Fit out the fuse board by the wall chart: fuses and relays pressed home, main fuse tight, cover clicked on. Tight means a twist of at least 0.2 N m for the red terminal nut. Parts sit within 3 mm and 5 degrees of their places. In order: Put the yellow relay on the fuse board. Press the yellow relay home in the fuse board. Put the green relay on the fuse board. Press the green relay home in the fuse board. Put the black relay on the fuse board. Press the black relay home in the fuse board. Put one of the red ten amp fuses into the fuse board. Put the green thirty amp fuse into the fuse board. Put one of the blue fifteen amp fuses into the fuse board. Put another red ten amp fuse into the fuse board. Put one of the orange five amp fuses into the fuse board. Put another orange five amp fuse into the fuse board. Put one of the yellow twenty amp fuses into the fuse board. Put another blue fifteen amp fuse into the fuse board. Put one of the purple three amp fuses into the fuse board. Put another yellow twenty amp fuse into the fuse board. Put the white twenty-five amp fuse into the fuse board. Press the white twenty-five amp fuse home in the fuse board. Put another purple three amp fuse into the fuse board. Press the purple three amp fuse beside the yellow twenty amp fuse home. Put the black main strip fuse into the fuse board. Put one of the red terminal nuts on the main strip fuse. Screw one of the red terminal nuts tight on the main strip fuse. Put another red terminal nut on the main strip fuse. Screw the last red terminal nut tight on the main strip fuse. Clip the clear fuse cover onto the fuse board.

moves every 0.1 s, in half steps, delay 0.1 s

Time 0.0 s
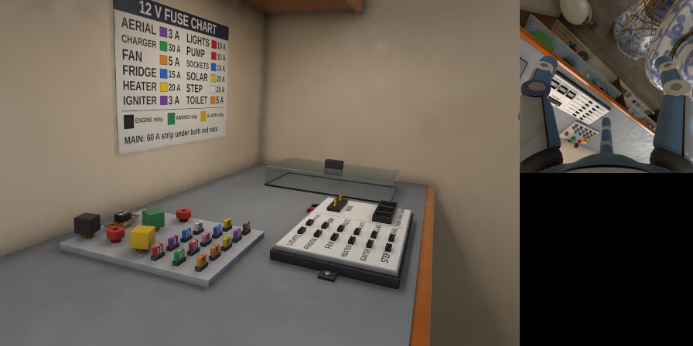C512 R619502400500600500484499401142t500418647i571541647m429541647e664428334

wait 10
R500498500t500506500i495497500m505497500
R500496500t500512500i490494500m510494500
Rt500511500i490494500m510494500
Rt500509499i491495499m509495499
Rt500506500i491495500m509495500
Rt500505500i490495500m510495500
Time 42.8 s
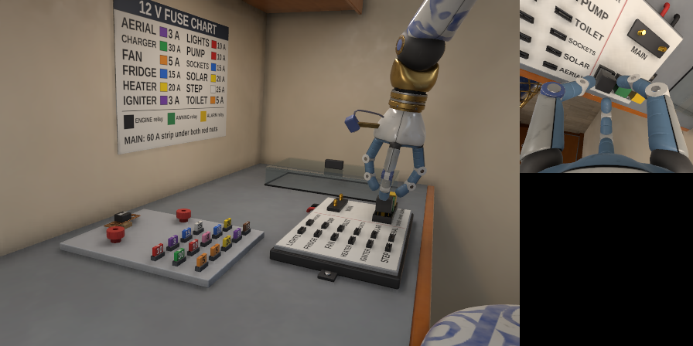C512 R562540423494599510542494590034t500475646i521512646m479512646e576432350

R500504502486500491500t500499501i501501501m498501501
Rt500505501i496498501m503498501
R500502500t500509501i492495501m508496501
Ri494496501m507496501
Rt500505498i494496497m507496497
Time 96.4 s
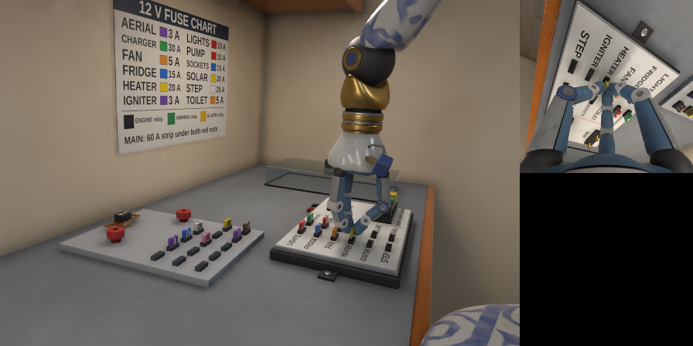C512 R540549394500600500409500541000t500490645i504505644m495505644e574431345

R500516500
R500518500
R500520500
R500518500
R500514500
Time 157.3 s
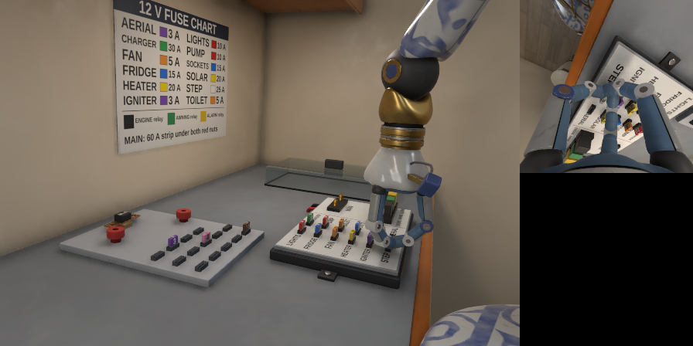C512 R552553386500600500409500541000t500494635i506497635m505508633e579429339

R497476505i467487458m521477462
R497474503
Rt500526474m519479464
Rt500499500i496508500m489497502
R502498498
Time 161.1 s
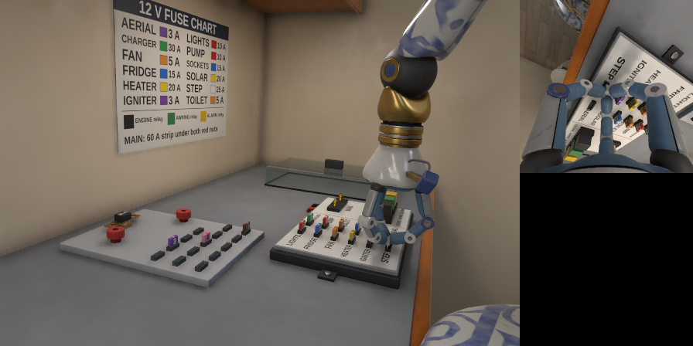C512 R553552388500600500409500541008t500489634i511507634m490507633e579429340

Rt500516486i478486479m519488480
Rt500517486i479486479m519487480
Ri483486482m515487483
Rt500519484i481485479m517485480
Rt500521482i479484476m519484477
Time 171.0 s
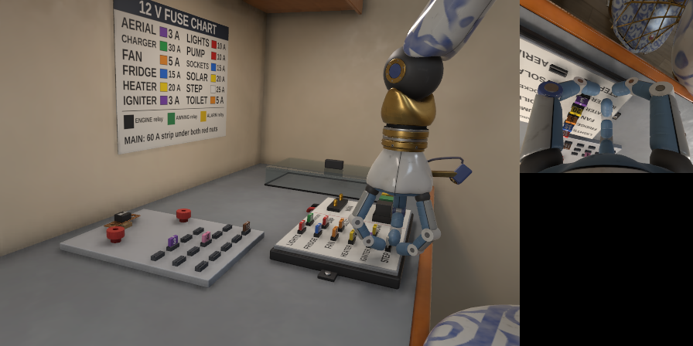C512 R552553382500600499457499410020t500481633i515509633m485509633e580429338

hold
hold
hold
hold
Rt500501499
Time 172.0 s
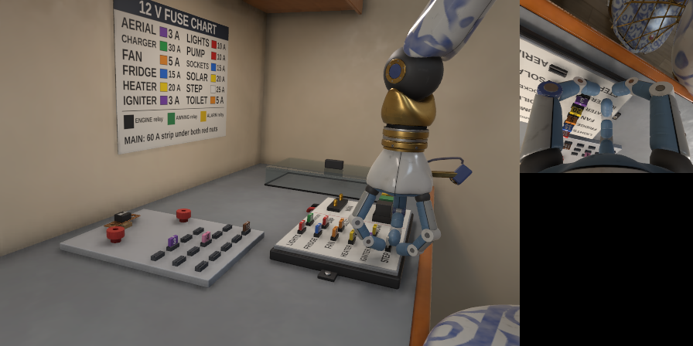C512 R552553382500600499457499410020t500481632i515509633m485509633e580429338

hold
hold
hold
hold
R475500513
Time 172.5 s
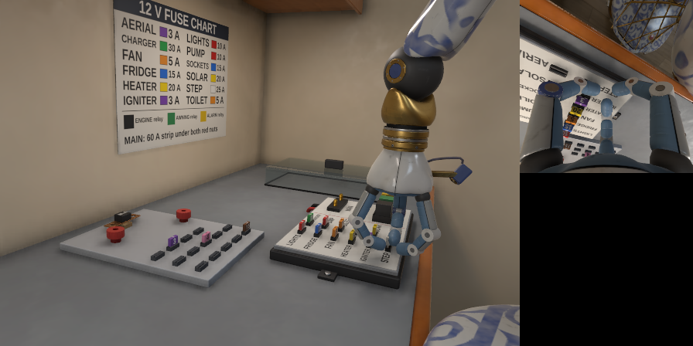C512 R552553382500600499457499410020t500482633i515509633m485509633e580429338

R472500515
R470500516t500502499
hold
R468500518
R466498517
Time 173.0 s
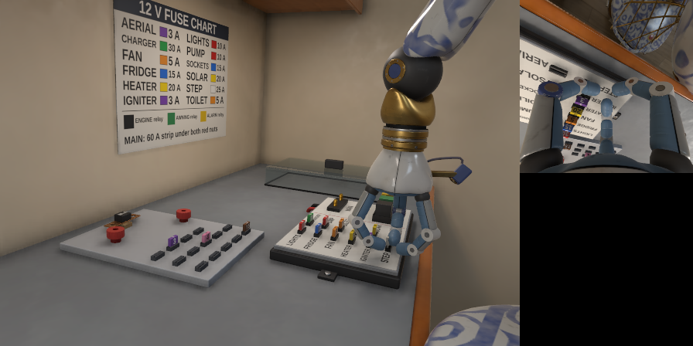C512 R552553382500600499456499410020t500482633i515509633m485509633e579429338

hold
Rt500503499
R465500519
hold
hold
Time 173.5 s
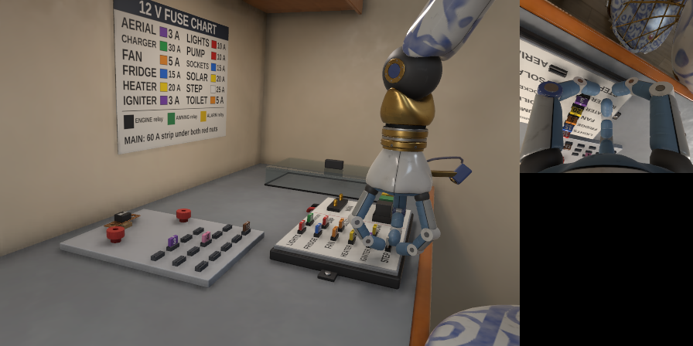C512 R552553382500600499456499410020t500481633i515509633m485509633e579429338

Rt500504499
hold
hold
hold
hold
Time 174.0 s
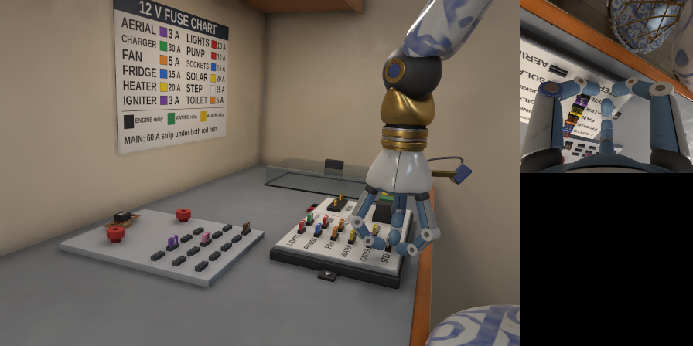C512 R552553382500600499456499410020t500482633i515509633m485509633e579429338

hold
hold
hold
hold
Rt500504498
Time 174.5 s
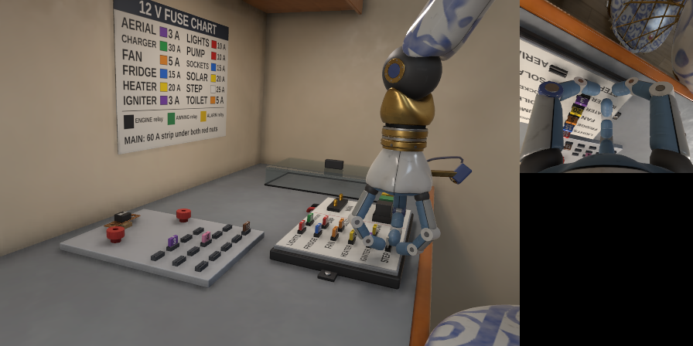C512 R552553382501600499456499410020t500482633i515509633m485509633e579429338

hold
hold
hold
hold
hold
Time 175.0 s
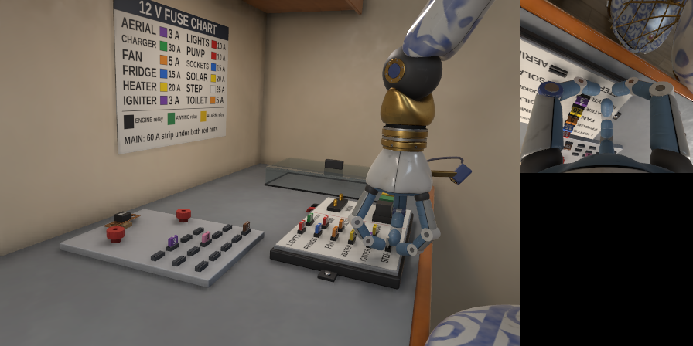C512 R552553382500600499456499410020t500482633i515509633m485509633e579429338

R475500513
R484500509
R495500503t500504498
R504496501
R504484501
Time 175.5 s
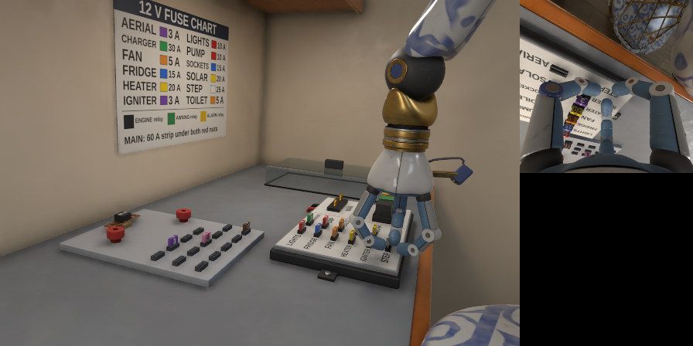C512 R552553382500600500457500410019t500483632i515509633m485509633e580428337

R501474504t500504499i497498500m502498500
R500480510t500504501i495497500m504497500
R496490518m504497500
R496498520t500500501i499499499m502499500
R496500518t500501499i496498498m503498498
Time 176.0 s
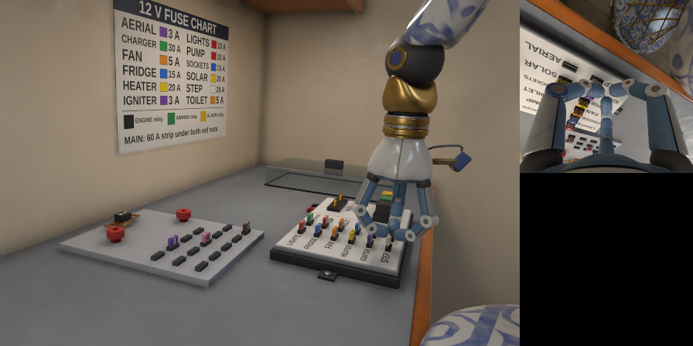C512 R552549384500600500459500409009t500489632i511506633m488507633e581428335

R498502510t500501500i499499500m502499500
Rt500501500i498499499m502499499
Rt500503498i496498497m504498497
Rt500501501i498499501m501499501
Rt500504501i497498501m503498501
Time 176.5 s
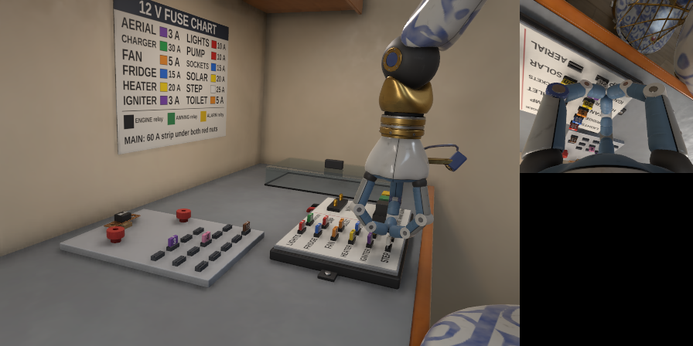C512 R552549386500600500459500409003t500490631i508504631m492505631e581428337

Ri498499502
Rt500505500i496498500m504498500
Rt500501499i498499499m501499499
Rt500503498i496497497m504498498
Rt500504497m504498497
Rt500504498
hold
Ri496497497
R500504500
R500508500
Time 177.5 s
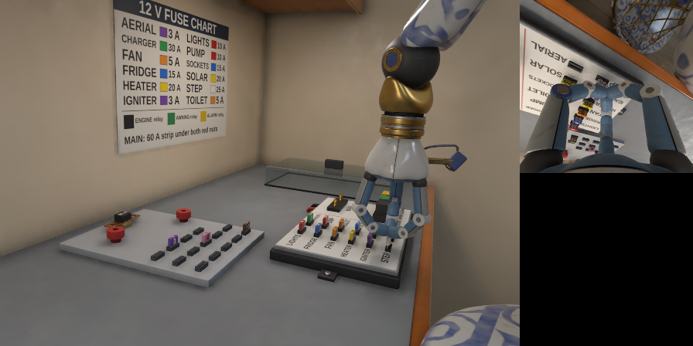C512 R552549386500600500459500409000t500493633i506504633m493504633e581428337

R500510500
R500508500
R500510500t500504497i495497496m505497497
R500512502t500506496i493495495m507496495
R502514500i492495494m508495495
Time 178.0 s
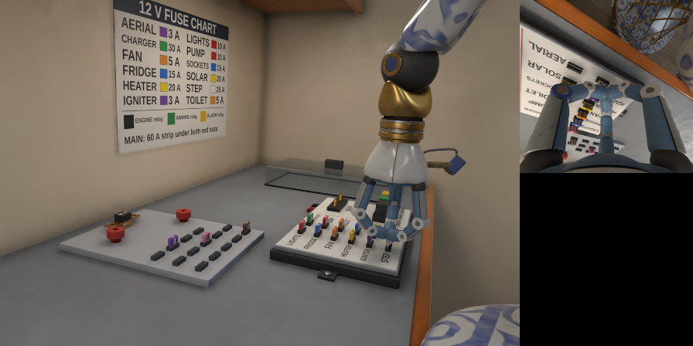C512 R552551386500600500459500409000t500494632i506504632m494504632e580428338

R502516500i492495495
hold
hold
R502518500
R502520500
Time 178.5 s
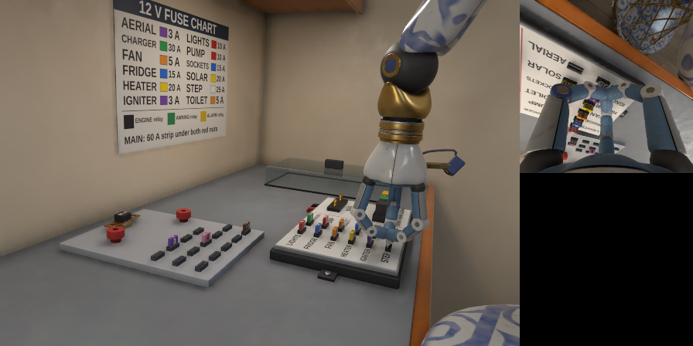C512 R552551387500600500459500409000t500494631i506504631m494504631e580429339

R502522500
R502524500
R502526500
R504528501
hold
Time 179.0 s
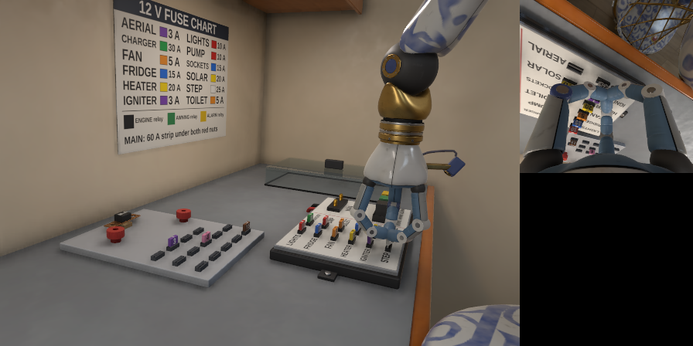C512 R552551387500600500459500409000t500494630i506505630m494504630e580429339

R504530501
hold
Rm507495498
Ri492494498
hold
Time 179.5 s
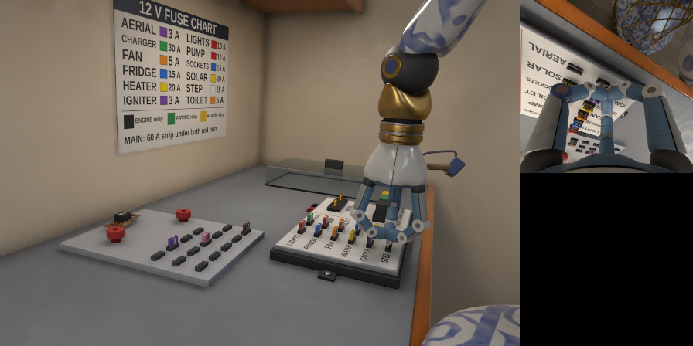C512 R552551387500600500459500409000t500495630i506505629m494504629e580429339

R502528500t500507498i489493496m510493496
R502514500t500514492i481488486m518489486
R502500500t500520484i474483473m526484474
R500488500500504500500t500522481i472483469m527484470
R500476502500512500500t500521480i473483468
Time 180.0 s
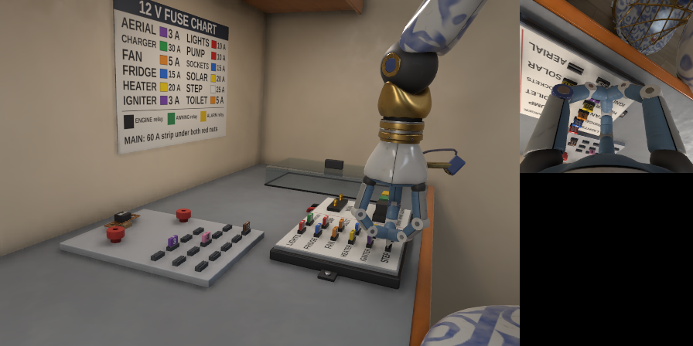C512 R552551387500600500458500409000t500495631i505504632m494504631e580429338

R499478504500528500500t500513487i481488479m519489479
R499486506500548500500t500496498i499498494m502499494
R498490508500566500500t500484501i513507500m488507500
R496490509502578500500t500483502i515508502m486509502
R496490509500584500500
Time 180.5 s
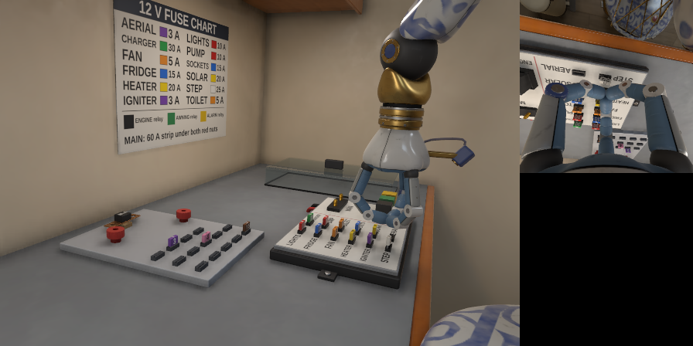C512 R552546388500600500425500434009t500486631i510506630m490506630e581428336

R498490510500586500500
R498490510500586500500
R497488512500584500500i501501500
R498490510500580500500
R498492508500572500500
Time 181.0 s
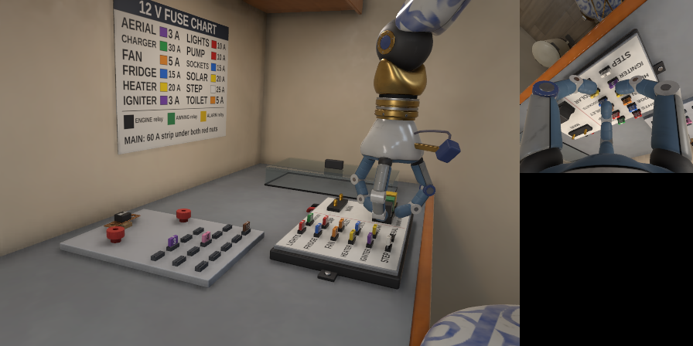C512 R551543391500600500400500506030t500477633i520511633m480512632e581428336

R499494506502554500500
R499496506502534500500
R500498502500516500500
hold
hold
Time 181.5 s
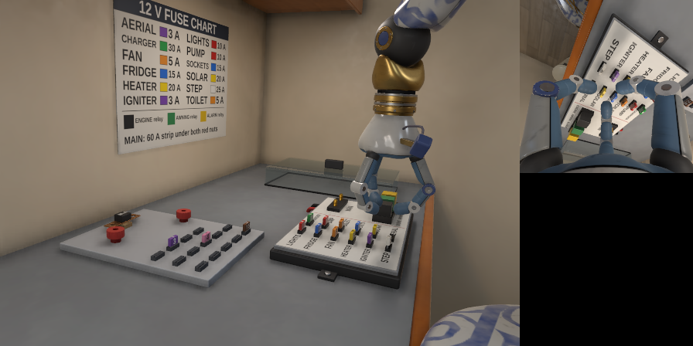C512 R551542392500600500409500541030t500477633i520511633m480512633e580428336

hold
Rt500494506i506504506m494503506
Rt500477513i522513514m478512514
Rt500458514i536521515m463521515
Rt500451508i542524508m457525508
Rt500465501i532518500m468518500
Rt500482497i517510497m483510497
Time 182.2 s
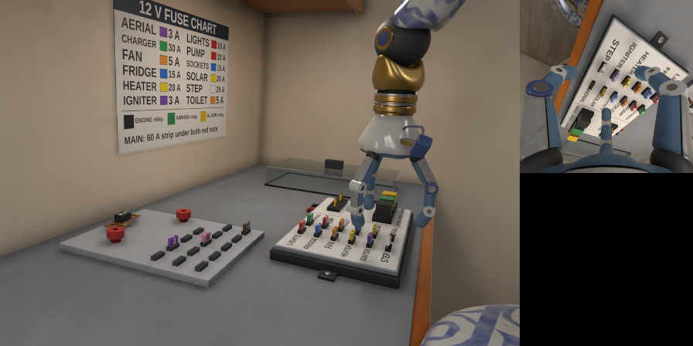C512 R551542392500600500409500541110t500436649i554531649m446531649e580428336

Rt500494498
hold
hold
Rt500505500i498498500m502499500
Rt500513500i493495500m507496500
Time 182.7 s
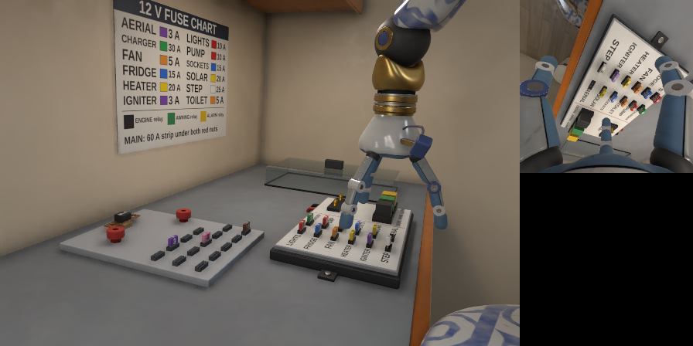C512 R551542392500600500409500541142t500418647i570541646m429541647e580428336

Rt500512500i489494500m510494500
Rt500509500i490495500m510494500
Rt500506500i490495500m510495500
Rt500505500i490494500m510495500
Rt500505500i490494500m510495500
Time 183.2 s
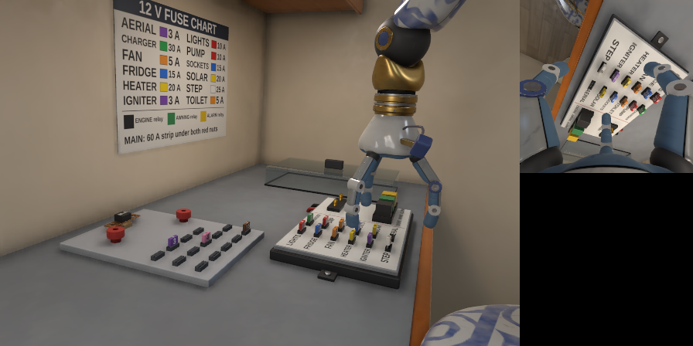C512 R551542392500600500409500541115t500434647i556533647m443533647e580428336

Rt500505500i490494500m509494500
Rt500507500i490494500m510494500
Rt500508500i490494500m510494500
Rt500508500i490494500m510494500
Rt500508500i490494500m510494500
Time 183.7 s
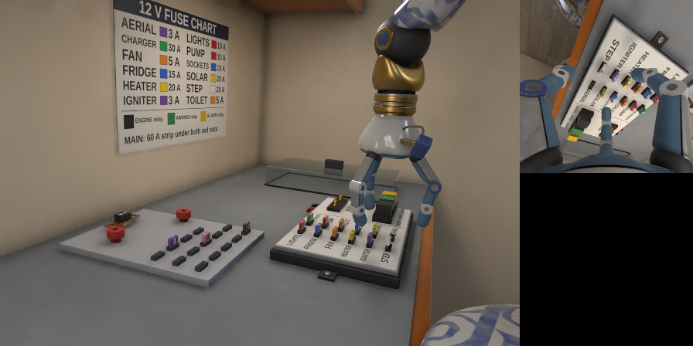C512 R551542392500600500409500541085t500444647i541524647m458524647e580428336

Rt500508500i490494500m510494500
Rt500508500i489494500m511494500
Rt500511500i490494500m511494500
Rt500512500i495497500m505497500
Rt500513500i496498500m505497500
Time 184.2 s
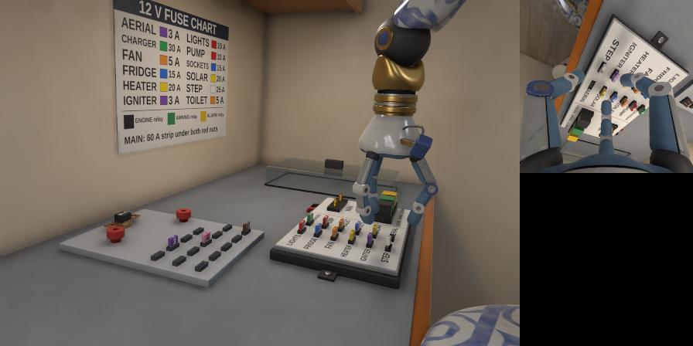C512 R551542392500600500409500541053t500458647i526515647m473516647e580428336

Rt500513500
Rt500510497i486492495m515491495
Rt500502500i499499500m501499500
Rt500501500
R497502503
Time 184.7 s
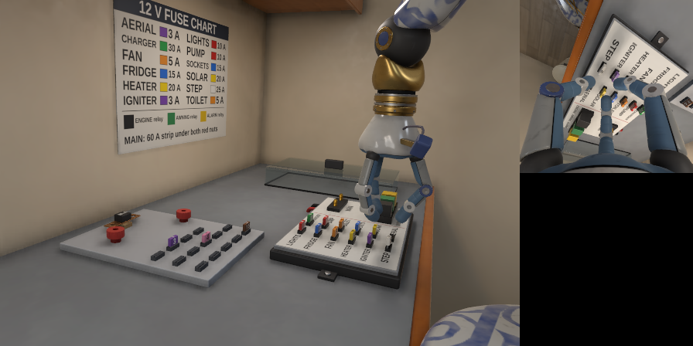C512 R551542392500600500409500541032t500472646i519511645m481511646e580428336

R496506507
R494510507m499501500
R496510507
R496508507
R494508507
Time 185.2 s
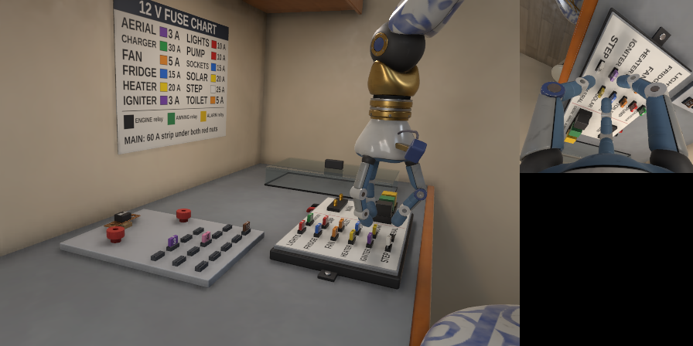C512 R550544394500600500409500541038t500473646i523513647m477513647e579429338

R494508507
R496506507
R499504506
hold
hold
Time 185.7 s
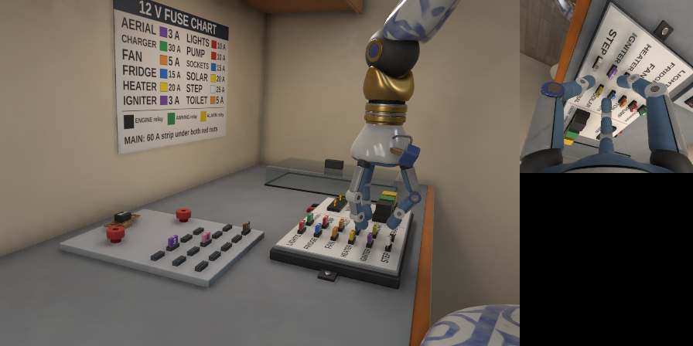C512 R549546395500600500409500541038t500473646i523513647m477514647e578429341

hold
R500508498
R500516498
R498522498
R498522498
R499514496
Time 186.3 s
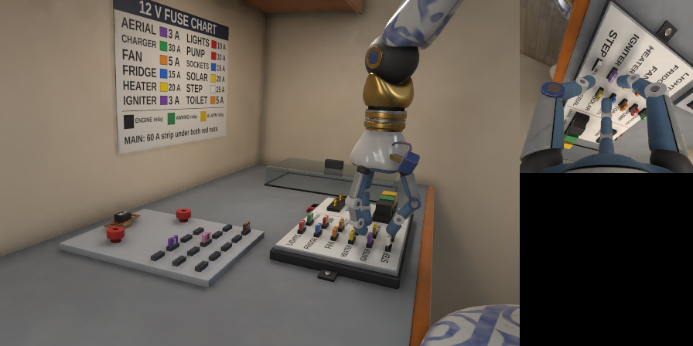C512 R549549395500600500409500541038t500473646i523513647m477514647e577430343

R499504494
R497500493
R495498493
hold
R498496491
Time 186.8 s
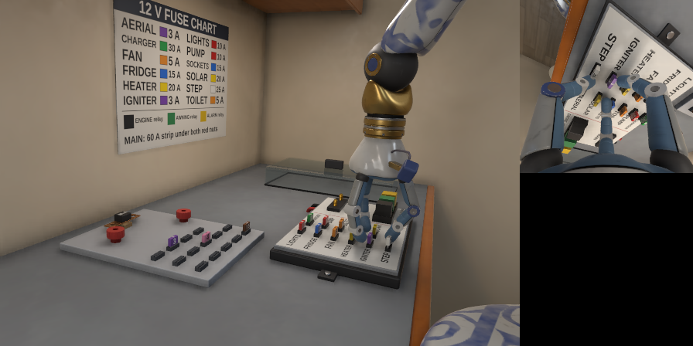C512 R548550394500600500409500541038t500473646i523513647m477514647e576430343

R496496491
R496496489
R496494489
R497494487
Rt500501500
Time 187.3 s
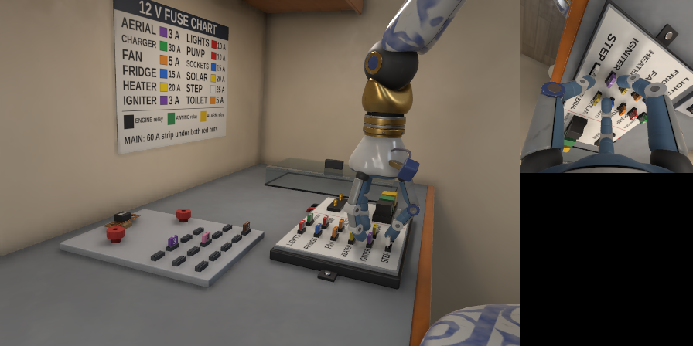C512 R548550394500600501408500540038t500472647i523513647m477514647e577430342

hold
R495496487498504500500
hold
hold
R497498487t500502499
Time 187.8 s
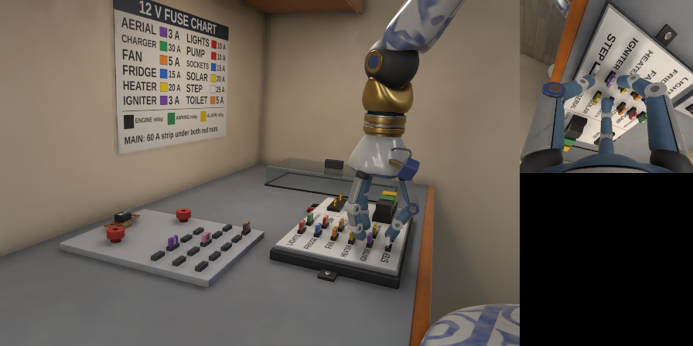C512 R548549394500600501408499540038t500472647i523513647m477514647e577430342

hold
hold
Rt500502499
Rt500502498
hold
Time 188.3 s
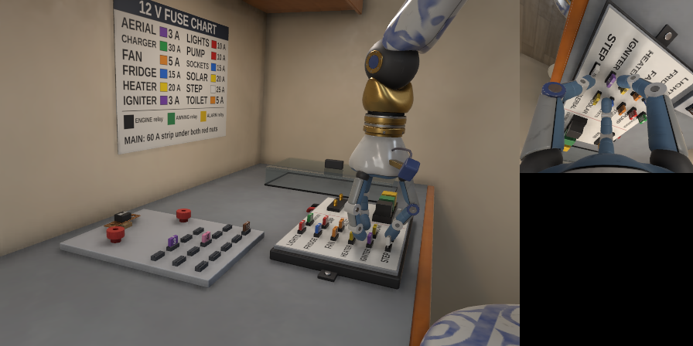C512 R548550394500600501408499540038t500473647i523513647m477514647e577430342

hold
hold
hold
hold
hold
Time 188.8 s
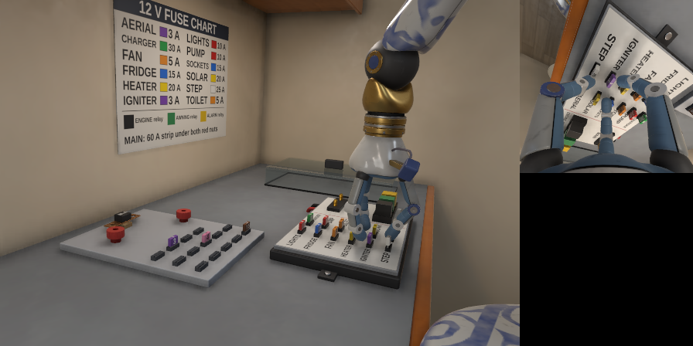C512 R548550394500600501408499540038t500473646i523513647m477514647e577430342

hold
hold
Rt500503500
hold
hold
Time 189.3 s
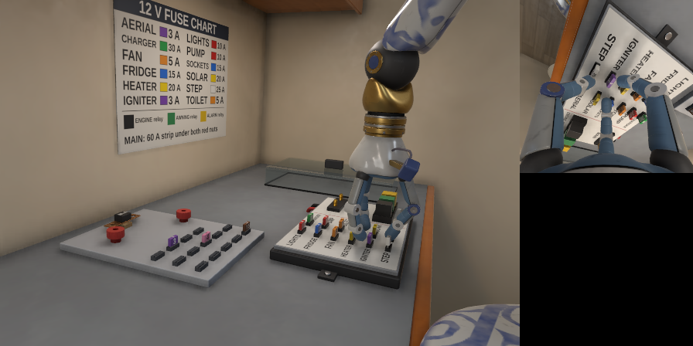C512 R548550394500600501408499540038t500473646i523513647m477514647e577430342

hold
Rt500502499
hold
hold
hold
